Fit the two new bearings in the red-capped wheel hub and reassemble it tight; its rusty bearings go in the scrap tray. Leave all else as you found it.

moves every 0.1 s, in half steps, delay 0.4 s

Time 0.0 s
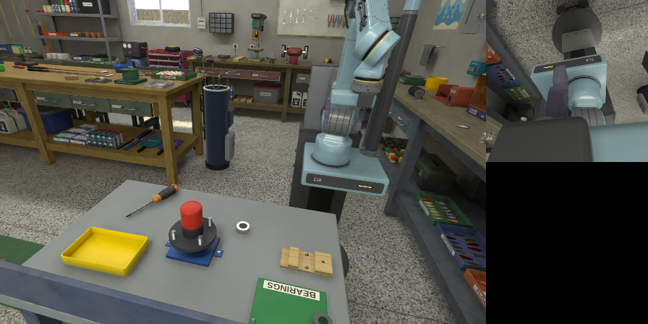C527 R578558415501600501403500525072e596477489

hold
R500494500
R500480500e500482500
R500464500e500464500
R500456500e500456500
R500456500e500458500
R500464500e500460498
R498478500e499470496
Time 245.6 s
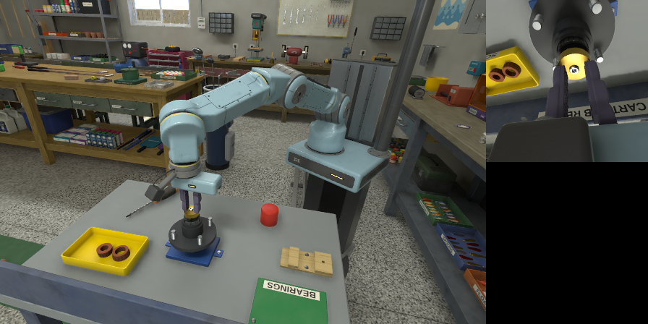C527 R471596373500600499598500481018e529534430

R507500495502398502500
R507500495500398500500
R506500497500398500500
R508500501502396500500
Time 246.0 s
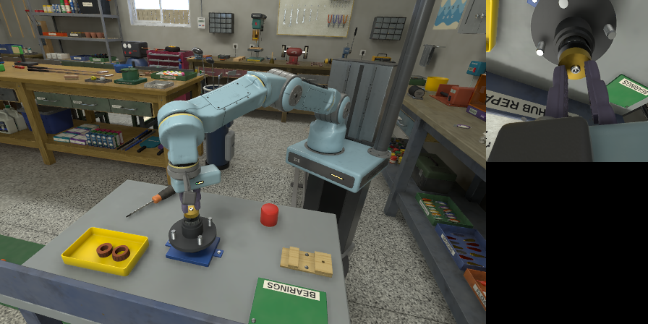C527 R471596372500600499583500556018e527537431

R508500501502394502500e492490512
R506500501500392502500e492484515
R507498503500394500500
R505498505500396500500
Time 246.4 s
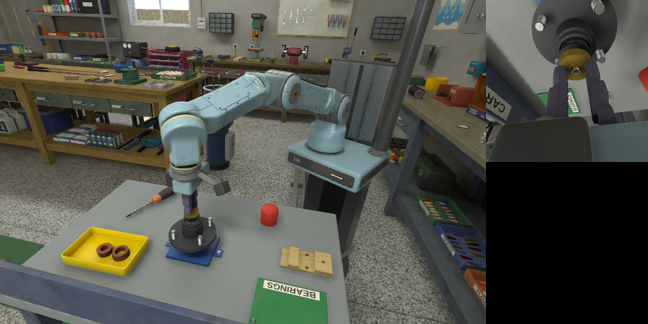C527 R472596371500600500519500598018e527536432

R499502508500400500482
R497500507500432502500
R498500502500474502500
R500498500500496500500
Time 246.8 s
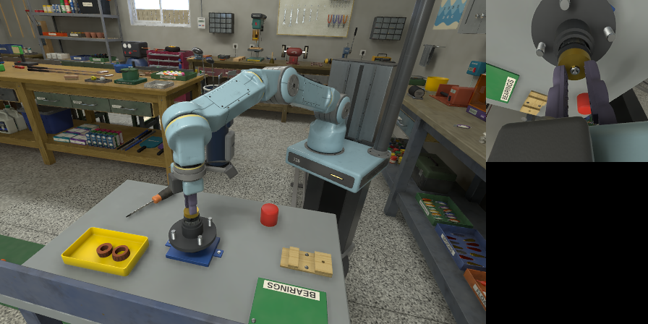C527 R474596371500600500442500582018e525533434

hold
hold
R500500500500504500500
R500500500500536500500
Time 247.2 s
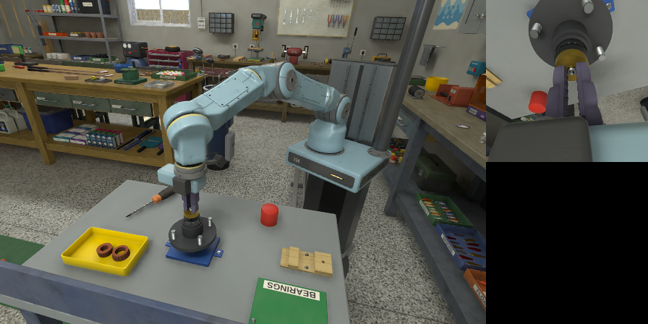C527 R474596372500600500410499543009e524532436

R498500498500580500500
R498500498500602500500
R498500498500606498500
R498500498500606498500
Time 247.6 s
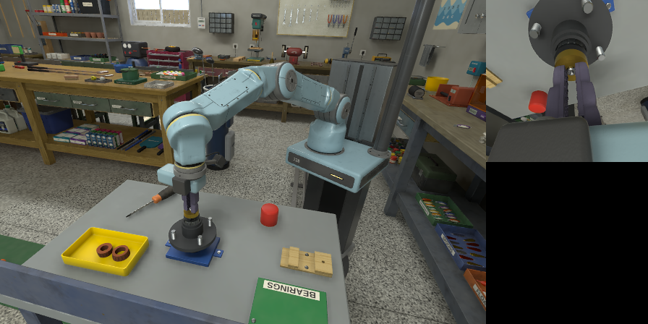C527 R474596372500600500410500544008e524532436

R498500498498604500500
R498500500498602500500
R496500501500604498500
R496500501500602498500
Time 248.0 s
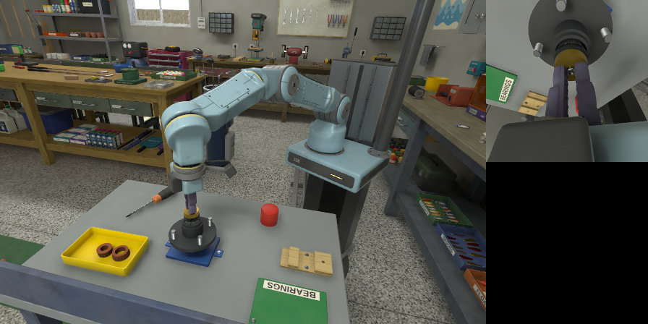C527 R473596372500600501459499591008e526533434

R498500500498602498500
R498500502498602500500
R498500502500602500500
R498500502500602498500
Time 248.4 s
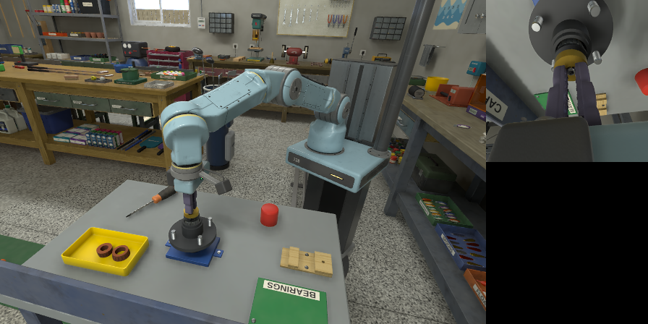C527 R472596372500600500536500593008e527534432

R498500502498602498500e502494500
R500500502498602500500
R500500502498602500500
R500500502500604500500
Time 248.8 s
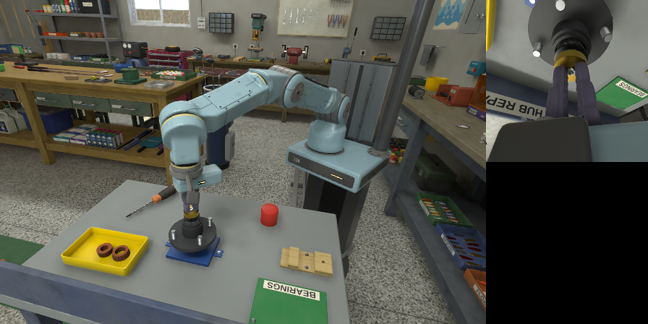C527 R472596373500600500591500541008e529534431

R500500502498604500500
R500500500498576500500
R500500498498532500500
hold
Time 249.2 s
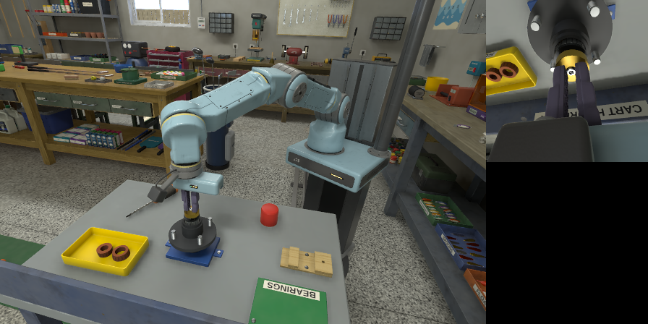C527 R472596373500600500594500465008e530533430

hold
R496500501500500500510
R492500501500492500508
R492502499500456502500
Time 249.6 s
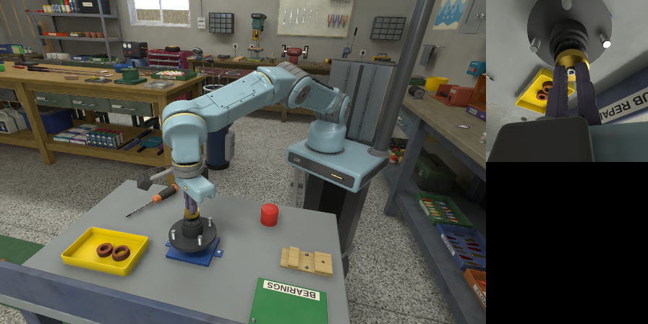C527 R472596374500600500562500422008e532532428

R493500497500418502500
R495500497500402500500
R497500494500398500500
R499500494500398500500
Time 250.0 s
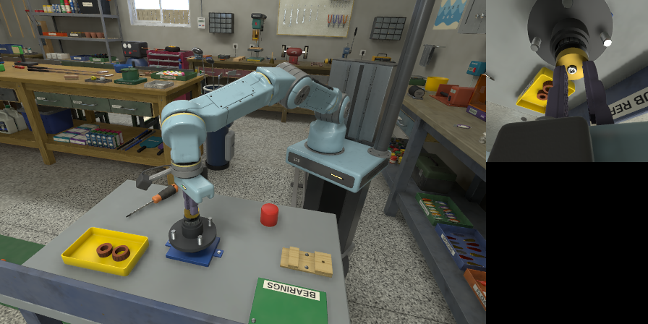C527 R472596374500600500564500423017e532533429

R499500492502398502500
R501500494502398502500
R506500497500396500500
R508500501500400500483
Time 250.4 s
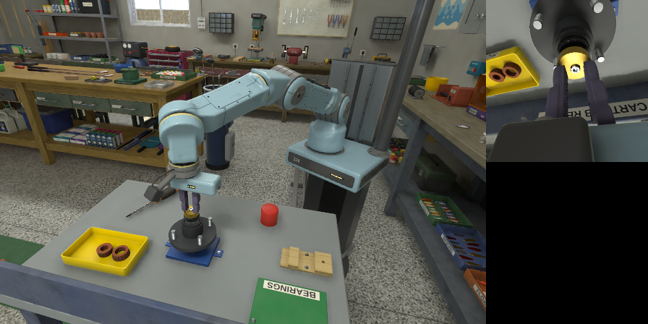C527 R471596373500600499598500481017e529535430

R506500501500434500500
hold
R500500498500496500500
hold
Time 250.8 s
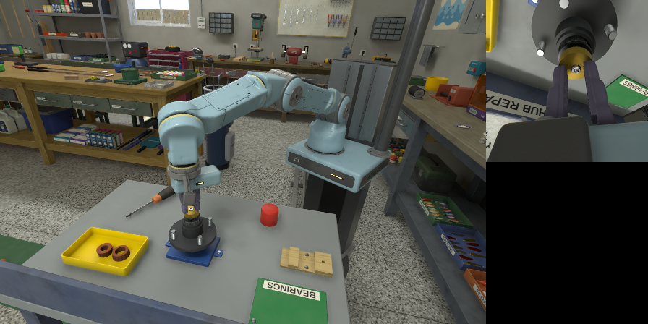C527 R471596372500600500583500556017e527536431

hold
R499500496500506502500
R498500498500540500500
R498500498500580500500
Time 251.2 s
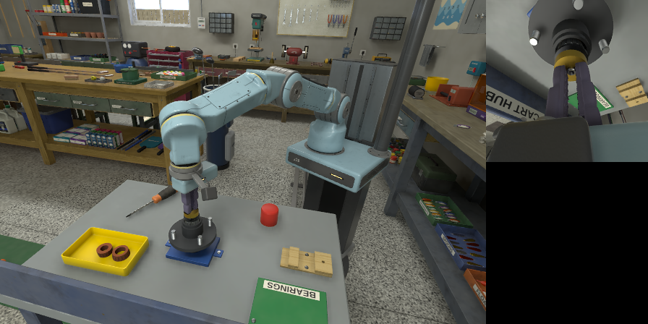C527 R472596372501600500563500578009e527535432

R498500500498600500500
R498500500498604500500
R498500500498604500500
R498500500498604500500e503496495
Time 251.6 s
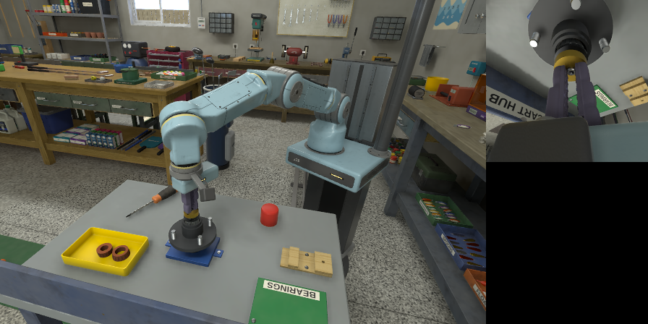C527 R472596372501600500572499570008e528535431

R498500500498604500500
R498500500498604500500
R498500498498604500500
R498500498498574500500
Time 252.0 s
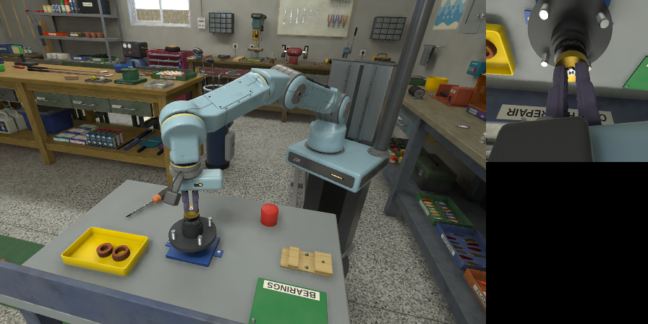C527 R472596373500600500600500501008e530534430

R498500498498532502500
hold
hold
R498500498500502500511
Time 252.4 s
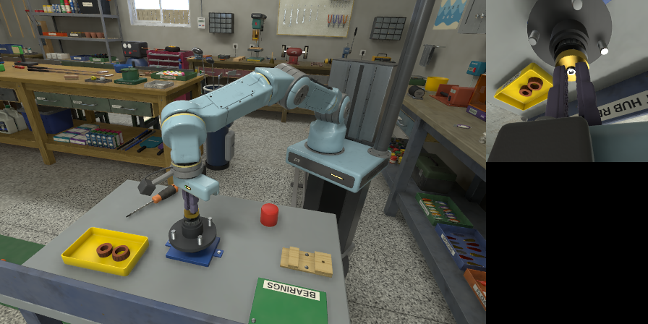C527 R472596374501600500572500431009e531534429

hold
hold
hold
hold
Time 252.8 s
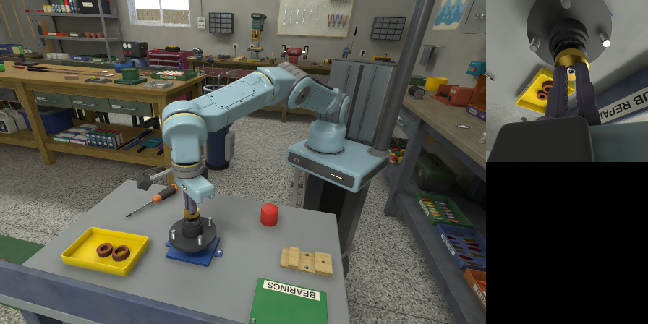C527 R472596374500600500562500422008e532533428

hold
R498488502
R493472509498500500500
R482460527493498505500
R471462547486494512531
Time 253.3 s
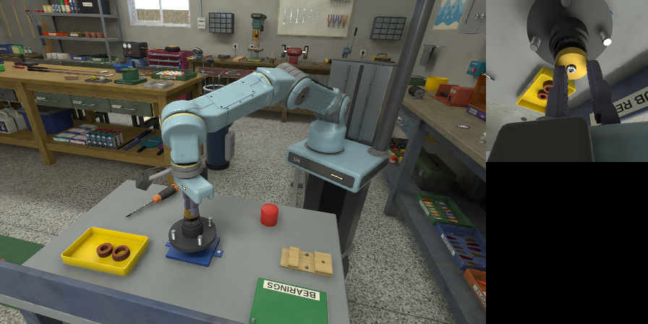C527 R472596374500600500562500421019e532533428

R459472570481492517500
R451488585479492518500
R445500594479492520500e484426578
R446508592479490520500
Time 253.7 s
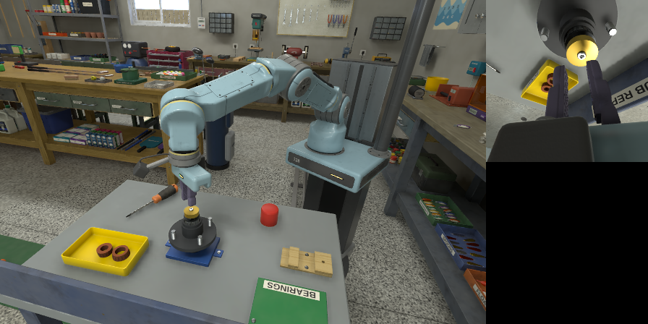C527 R469590377497600496563499422019e532528430

R446516592479490522500
R446524590479492522500
R449528585479492520500
R452532577481492519500
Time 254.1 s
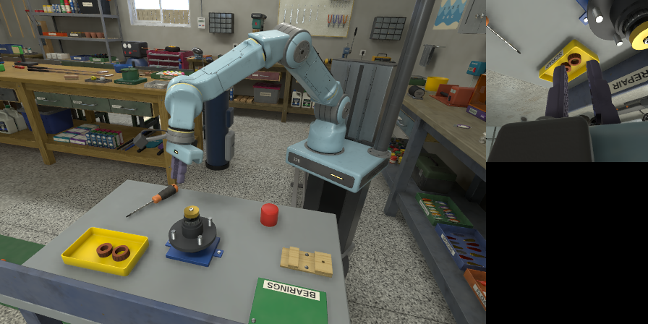C527 R458588396484597479568496427020e532509444

R457540570483492519500
R463544561485494517500
R467548556485494517500
R471558547485494519500
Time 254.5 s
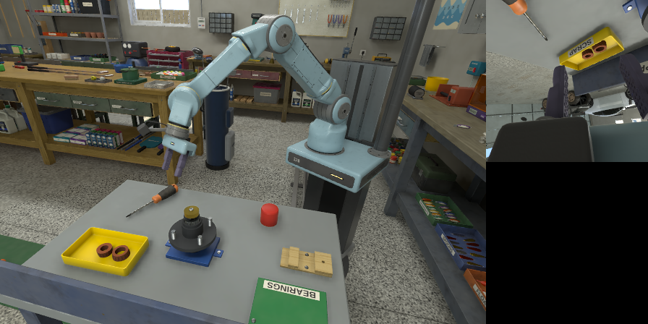C527 R447594415471588463573495432050e524502463

R476566538485494519500
R484556523488496514500
R493536509491498510500
R500518498
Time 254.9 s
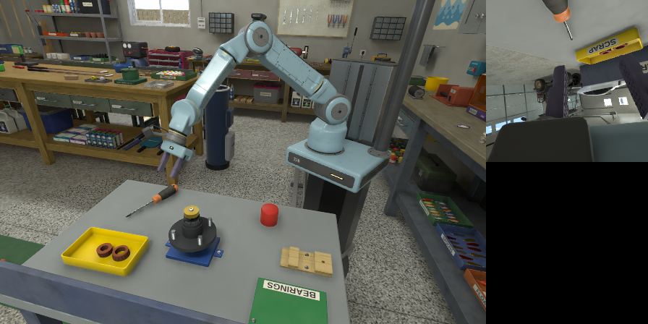C527 R439604429462579451577498436050e510508486

hold
hold
hold
R500518500
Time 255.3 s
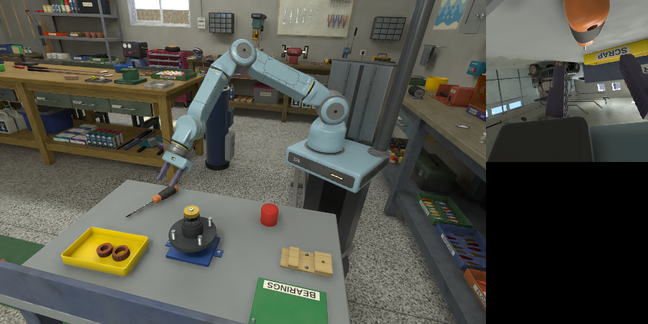C527 R436615433456571445579500438050e500523507

R502536500
R502546500
R502542498
R507528495
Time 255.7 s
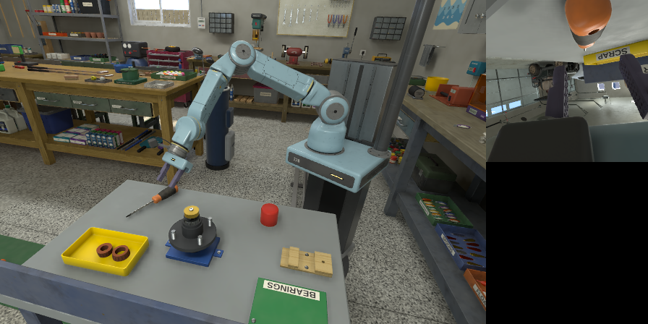C527 R436615433456571444579500438050e499524508

R513514492
R511502492
hold
hold
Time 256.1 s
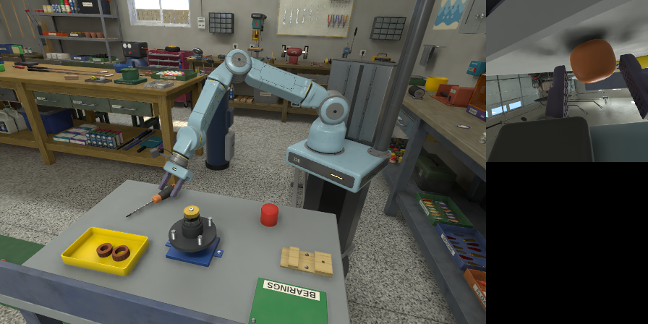C527 R437624432456571445579500438050e496532509

R500500500500500500460
R500500500500500500460
R500500500500500500460
R500500500500500500460
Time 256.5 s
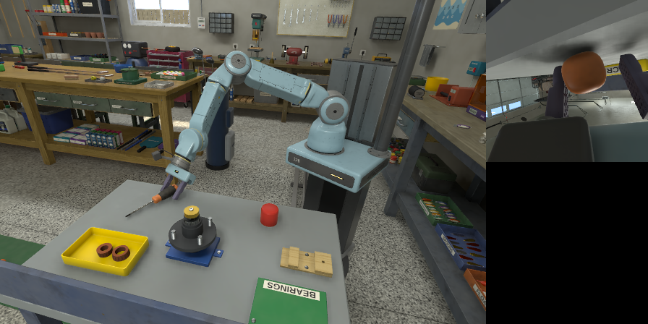C527 R438625431456571445579500438050e496533509

R500500500500500500468
hold
hold
hold
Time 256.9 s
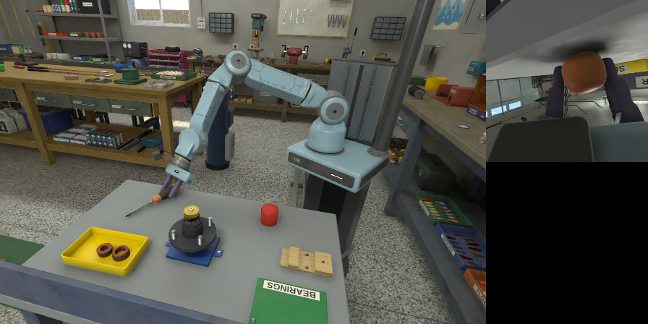C527 R438625431456571444579500438031e496533509

R498486500500498502500
R500466498505490505500
R501444494519466517500
R502430488533440527500
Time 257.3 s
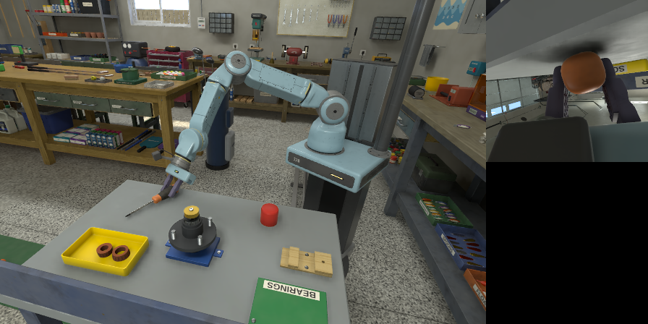C527 R438625431457571444579500438030e496533509

R505422481536428533500
R508422476534426533500
R512424472532424535500
R516426465530422536500
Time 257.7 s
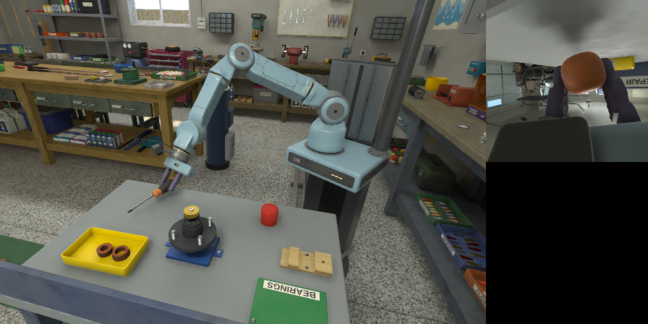C527 R438616430460572444588513455030e498526506

R522432462526422534500e511482494
R524434460522420533500e506492501
R527436457518418534500
R531438454514418534500
